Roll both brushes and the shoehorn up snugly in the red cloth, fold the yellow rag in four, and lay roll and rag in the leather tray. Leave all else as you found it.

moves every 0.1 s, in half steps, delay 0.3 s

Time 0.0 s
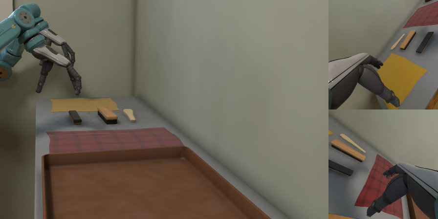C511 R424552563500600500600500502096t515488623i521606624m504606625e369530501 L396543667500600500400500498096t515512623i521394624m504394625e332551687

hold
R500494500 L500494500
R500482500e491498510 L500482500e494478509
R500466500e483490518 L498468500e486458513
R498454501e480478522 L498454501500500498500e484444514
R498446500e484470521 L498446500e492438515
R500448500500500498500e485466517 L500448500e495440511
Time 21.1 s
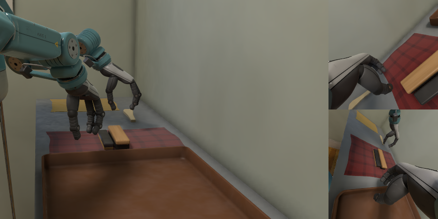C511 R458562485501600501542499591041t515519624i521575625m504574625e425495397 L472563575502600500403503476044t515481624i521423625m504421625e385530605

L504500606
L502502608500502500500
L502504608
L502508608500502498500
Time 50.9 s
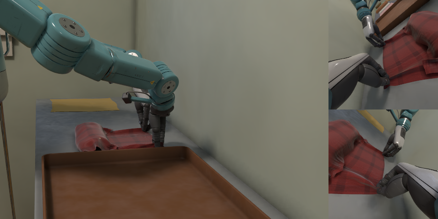C511 R500579529500600501509499600000t513538624i521548625m505550625e452510456 L489579572500600499443501582000t513463625i519451625m503453625e410512607

hold
Ri496488495m499492496 L500500502
hold
Ri495490495
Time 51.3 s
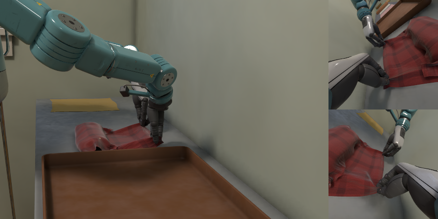C511 R499577528500600501509499600000t514538624i524547625m505550626e453509454 L488577572500600499443501582000t513463625i518451625m503453625e410511609

hold
hold
hold
R499494498 L498494500500500498500
R489468495501500496500 L488466497501500494500
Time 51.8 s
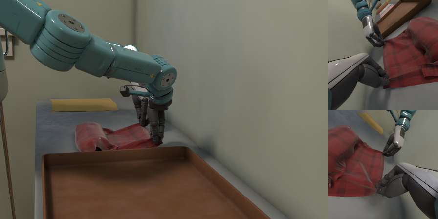C511 R499577528500600501509499600000t513538624i525545624m503549625e453509454 L488577572500600499443501582000t512463625i518451625m503453625e410511609

R475440492502500492500 L475438494502500492500
R459426490503500488500 L461426490502500490500
R450430485503500488500 L450430487502500490500
R442438483502500490500 L438438484502500490500
R435446481502500492500 L430444482502500490500
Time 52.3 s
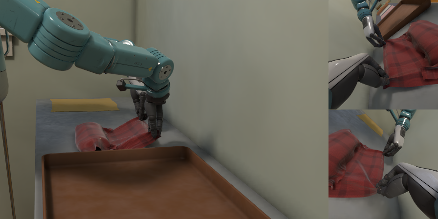C511 R496569527504600502509498600000t513538624i525545624m503549625e453507444 L485568571505600500443503582000t512463625i518451625m503453625e404510617

R427456479502500492500 L424454481502500490500
R423466478504500491500 L421466480504500491500
R419478477502500490500 L417478477504500491500
R417490477502500490500 L415490476502500492500
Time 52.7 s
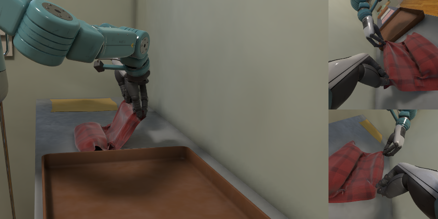C511 R484556524512599504509495600000t513538624i525545624m503549625e450504431 L473556568513599502443505582000t512463625i518451625m503453625e393508627

R417506477502500490500 L415504478502500492500
R419520477502500490500 L417518479502500490500
R423534478502500490500 L421534478502500490500
R431546480502500490500 L429548480502500490500
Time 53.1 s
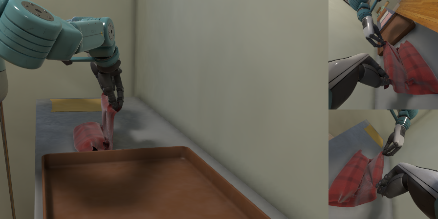C511 R468552519519598506508492599000t513538624i525545624m503549625e443506421 L456552563519598504443507582000t512463625i518451625m503453625e382509633

R442560483502500490500 L440562483502500490500
R456570487502500490500 L454572486502500490500
R469580490502500490500 L467580492502500490500
R481578493502500490500t504521492i495492496e463526499 L479580495504500491500i501514494
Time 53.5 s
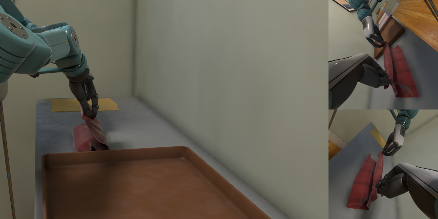C511 R453560515526596508508490599000t513538624i525545624m503549625e432512415 L440559559526596506444510582000t512463625i518451625m503453625e369514632

R491552496t504514495i496497498m501498498e479514501 L490552498t504482494i502508497m501501498
Rt503500499i498508501m501508500 L498520500501500496500t503497498i502494500m501490500
Rt503490500i499516501m501513500 Lt502507499i500484501m501484501
Rt503487501i500519502m501514500 L500500500500500500500t502510499i500482501m500484500
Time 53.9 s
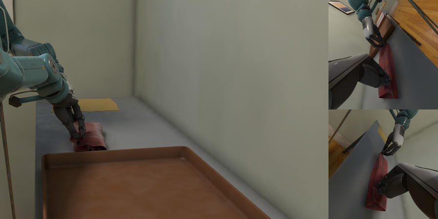C511 R447575514533594510507487599000t512539624i523547624m503550625e425518415 L434575557533594508445512582000t513463626i520451625m503453625e361519628

Rt502488501i499515500 Lt501511500i500486500m500489500
Rt500495501i499506500m500505500 Lt500506500i500495500
Rt500499500i499500499m500501500 Lt500502500m500499500
R498500500 L498500500500500502500i500501500
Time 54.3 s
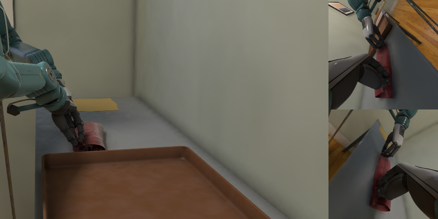C511 R447576513533594510507487599021t515529624i522565626m504565626e424518415 L434576557534594508445512583020t515470624i521435626m504436625e361519628

R490500489498502510500 L486500505495496511500
R483496479497508522500 L475496510493492521500
R487474472497516528500 L475474518490484524500
R493452469498522524500 L480452524488478522500e497470528
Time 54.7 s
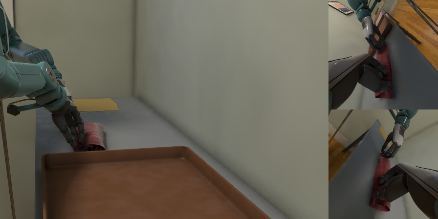C511 R446576513531595509508488599023t515528624i521566625m504566625e425517414 L433576557531595507444512582023t515472624i521434626m504434625e361519629

R499462479500516515500 L487462517492482515500e498476522
R500486492 L496484507e500490508
R500498498500502502500
hold
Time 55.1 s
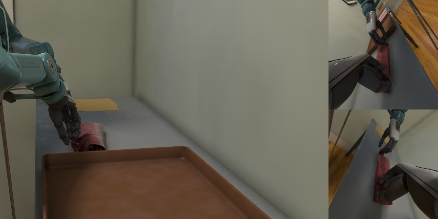C511 R444570507517598505520491598023t515528624i521566625m504566625e426512410 L429570561517599504434509574023t515472624i521434626m504435625e360514633

hold
hold
R502498500500502500500t500499500 L499496506500498500500i500499500m500499500
R503484503500514502500t500495500i500505500m500505500 L501478535498486501500t500506500i500494500m500494500
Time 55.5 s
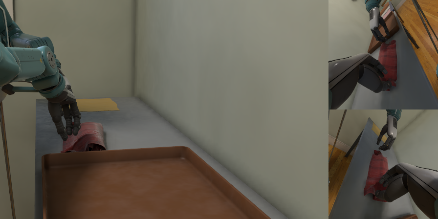C511 R444569507515599505522492597023t515528624i521566625m504566625e426512410 L428569561515599504432508573023t515472624i521434626m504434625e360514633

R504468507501528504500 L503462571497472503500t500512500i500488500m500488500
R507464512501536504500i500504500 L503464596495464503500t500517500i500484500m500484500
R514466518503538505500 L502478608495462503500t500518500i500482500m500482500
R518474525503538505500 L503490612497462503500t500516500i500484500m500484500
R521480530500538506500 L503496612497462503500
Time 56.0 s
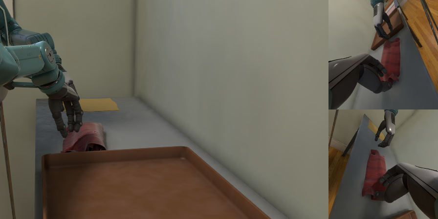C511 R444565508514599503535492593031t515524624i521570625m504570626e424515412 L429564571513599504423508563038t515479624i521427626m504427625e355505639

R523488533500538506500 L503502612497462503500
R524494535501536504500 L503504612497462503500
R526500535501536504500 L505508611497462503500
R527502534501538504500 L503510610497464503500
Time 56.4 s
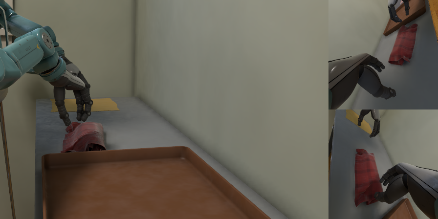C511 R448560513510600501559493580032t515524624i521570625m504571626e424523422 L429562594510599504409508540073t515497624i521409626m504409625e347490645

R525504533501538504500 L503514612495464503500
R525504533501538504500e500522566 L503518612495462503500
R525506533500536506500 L504524608497462503500
R525508533500536506500 L504532604497462503500
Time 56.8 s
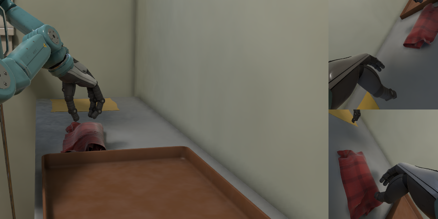C511 R454560521506600500581495559032t515524624i521570625m504571626e423531435 L429564620506600503401506511075t515498624i521408626m504408625e345481647

R525510533503536505500 L503548596497462503500
R523510533501534502500 L502556581497466503500
R514506520501522502500 L500540548499478504500
L500516516
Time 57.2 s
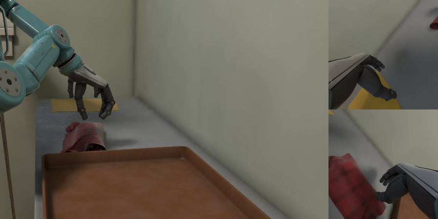C511 R458562527502600500592499538032t515524624i521570625m504571626e422534449 L430569639503600501401503487075t515498624i521408626m504408625e345483647

R500500498500502500500
hold
hold
L499518498
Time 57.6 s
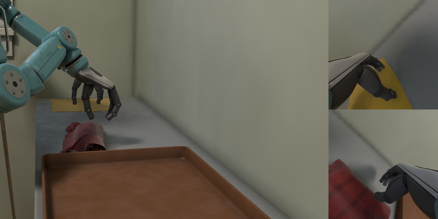C511 R460563530500600500597500526032t515524624i521570625m504571626e422535455 L430576648501600500404501474075t515498624i521408626m504408625e346487646

R500500500 L495532495500502500500
L495534495
L498524493
L507514463
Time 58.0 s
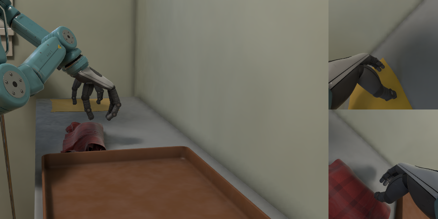C511 R460563530500600500597500526032t515524624i521570625m504571626e422535455 L429579647501600500403501474075t515498624i521408626m504408625e346490645

L518506430
L523504409e504544483
L526504405e509548480
L526504405
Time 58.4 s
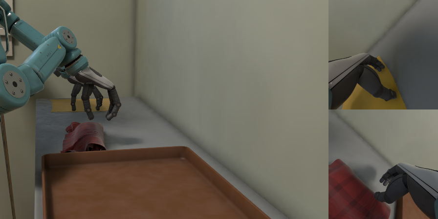C511 R460563530500600500597500526032t515524624i521570625m504571626e422535455 L430582642501600501403501475075t514498624i521408626m504408625e346495643

L524504405
L524504405t502499500
L524504405t503499500
L524504405
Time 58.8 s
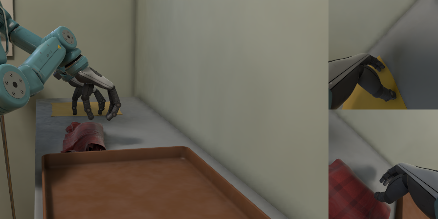C511 R460563530500600500597500526032t515524624i521570625m504571626e422535455 L435582624501600501403501474075t514499624i521408626m504408625e349506638

L524504405
L524504405
L524504405e534552447
L524504405e537548445
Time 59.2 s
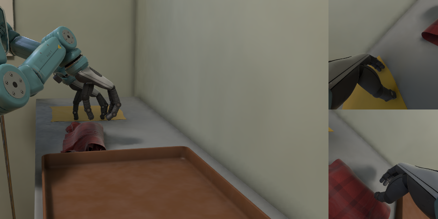C511 R460563530500600500597500526032t515524624i521570625m504571626e422535455 L440582605501600501403501474075t515498624i521408626m504408625e353518629

L522500413t502499501e535542445
L515482442e523524467
R499502506 L504464483t501495501i500502500m500503500e509502496
R493508529 L493462527t499490500i500507500m500509500e493480527
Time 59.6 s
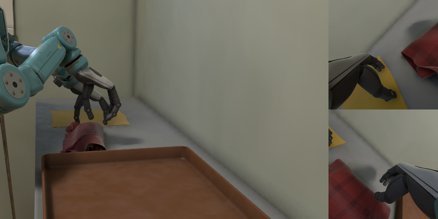C511 R460563530500600500597500526032t515524624i521570625m504571626e422535455 L446582586501600501403501475075t515498624i521408626m504408625e361528618

R486512556 L485470558i500511500m500512500e480464546
R482516572 L481476574500500502500t499492499i500511500m500512500
R482516570 L482480570t499491500i500511500m500512500
R489510545 L489488545t499490500i500512500m500511500
